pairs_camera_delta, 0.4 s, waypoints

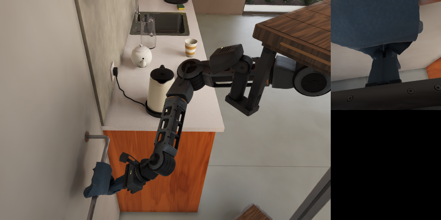R -185 278 890, -78 47 42, 0 -66 75, 3. Camera 1787, 2 -75 -66

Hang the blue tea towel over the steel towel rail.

position x=-1 y=+0 z=-1 grip=+2
